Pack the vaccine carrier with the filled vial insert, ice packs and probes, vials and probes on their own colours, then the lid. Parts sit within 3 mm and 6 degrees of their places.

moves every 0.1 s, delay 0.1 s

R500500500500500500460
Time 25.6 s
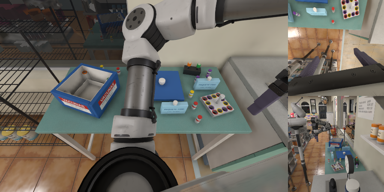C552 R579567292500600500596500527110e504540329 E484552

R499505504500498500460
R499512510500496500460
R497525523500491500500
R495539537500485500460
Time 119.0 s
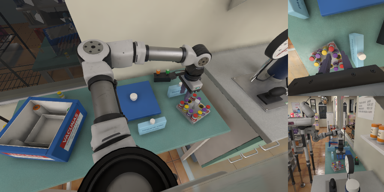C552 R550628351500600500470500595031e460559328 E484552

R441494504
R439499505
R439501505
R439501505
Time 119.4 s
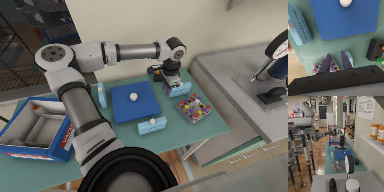C552 R524626353500600500470500595031e439558314 E484552

R439500504
R439500504
R439500505
R438500505
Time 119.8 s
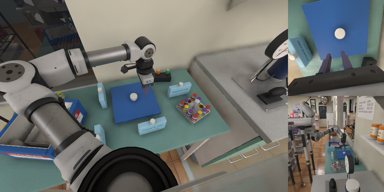C552 R497626355501600500470500595031e425560297 E484552

R438500504500500501513
R439500504
R439500505
R439500505
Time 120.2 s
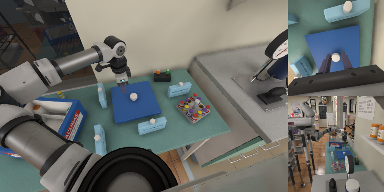C552 R470626357500600500470500595044e416562282 E484552

R439500504
R439500504
R439500505
R439500505
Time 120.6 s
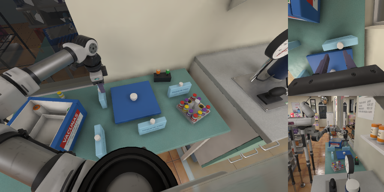C552 R443626359500600500470500595044e413564273 E484552

R439500504
R439500504501500500500
R440500504
R440501505
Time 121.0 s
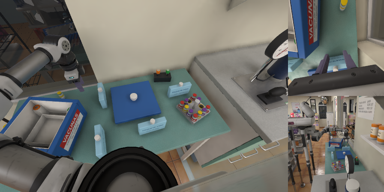C552 R416626361500600500470500595044e411566270 E484552

R441501505
R445501505
R452502504
R466509503
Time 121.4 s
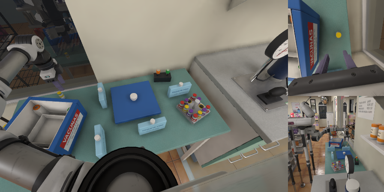C552 R391626363501600500470500595044e413568275 E484552

R478517502
R490522502
R497521501
R500515501
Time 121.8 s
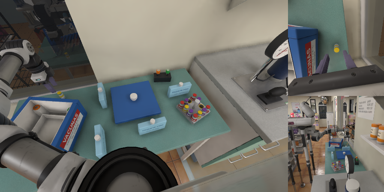C552 R383633363500600500470500595044e413573278 E484552

R500508500
hold
hold
hold
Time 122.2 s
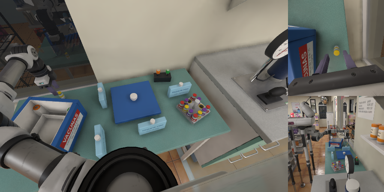C552 R383637363500600500470500595044e413574278 E484552

R501504502
R502509503
R502515502
R501518500
R500515500
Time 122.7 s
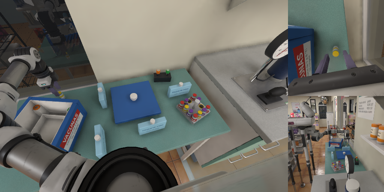C552 R383641364500600500470500595044e413577278 E484552

R500509500500499500468
R500504500
R500502500
hold
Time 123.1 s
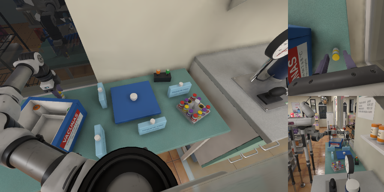C552 R383645364500600500469500595044e413578279 E484552

hold
hold
hold
hold
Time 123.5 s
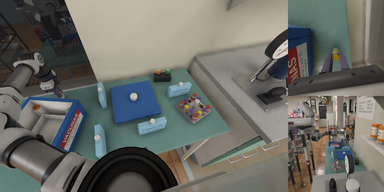C552 R383645364500600500469500595020e413578279 E484552

hold
R502493500
R505483500
R514469499
R526458498
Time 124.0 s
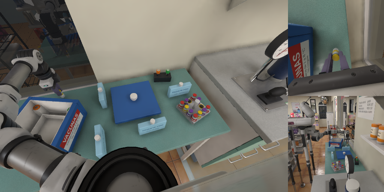C552 R386638364500600500469499595020e413574277 E484552

R542452497
R554454498
R560466497
R563480497e501489496
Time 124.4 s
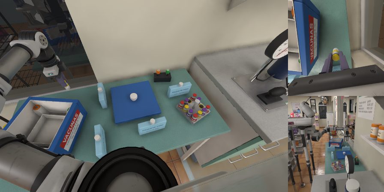C552 R408619363499600501469499595020e412563272 E484552

R564491497
R564498497
R565500497
R565500498
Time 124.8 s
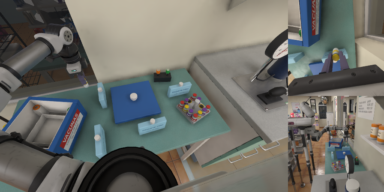C552 R436617361499600501469499595020e413560273 E484552

R565500498
R564501497
R564500497
R564500497
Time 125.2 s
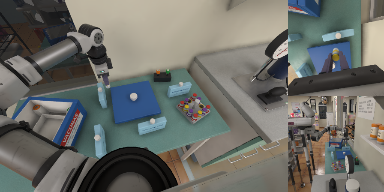C552 R464617360500600501469499595020e417557282 E484552

R564500497499501500500
R563500497
R564500497
R564500497
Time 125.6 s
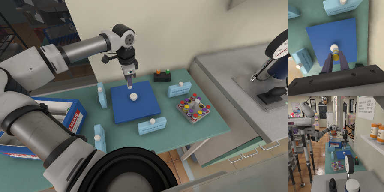C552 R492617359499600500470500595020e426554297 E484552

R564500497
R563500497
R563500497
R564500497
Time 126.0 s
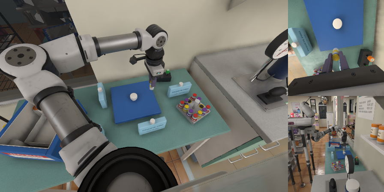C552 R520617357499600500470500595020e441552313 E484552

R564500497
R563500497
R562500497
R560502497
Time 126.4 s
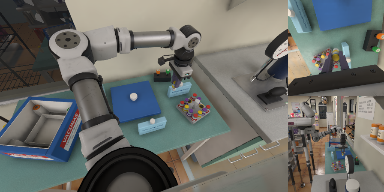C552 R548617356499600500470500595020e463551326 E484552

R552510497
R541519498
R525531499
R512538500
